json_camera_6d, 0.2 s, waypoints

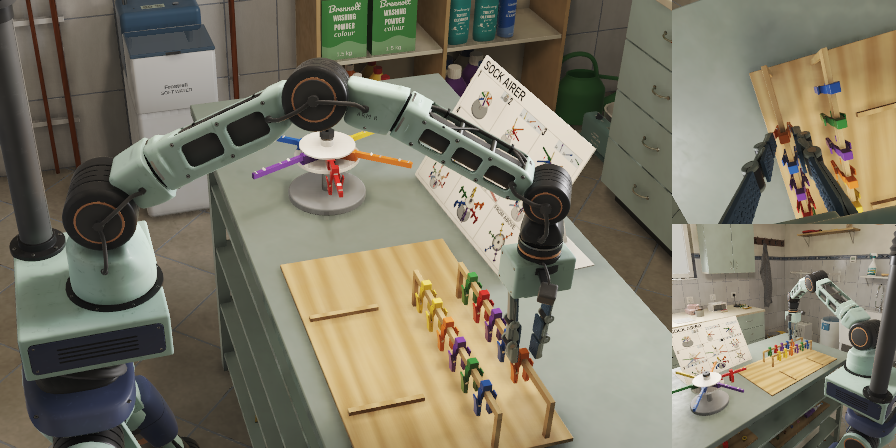R 295 190 1565, -1 83 56, -96 14 -23, 28. Base. Camera 1980, 0 -83 -55
{"arm": {"position": [0.295, 0.190, 1.565], "rotation": [0.267, 0.541, -0.798, -0.964, 0.142, -0.227], "gripper": 0.028}, "base": [0.000, 0.000, 0.000]}

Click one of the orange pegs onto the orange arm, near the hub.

{"arm": {"position": [0.294, 0.190, 1.564], "rotation": [0.267, 0.540, -0.798, -0.964, 0.142, -0.226], "gripper": 0.000}, "base": [0.000, 0.000, 0.000]}
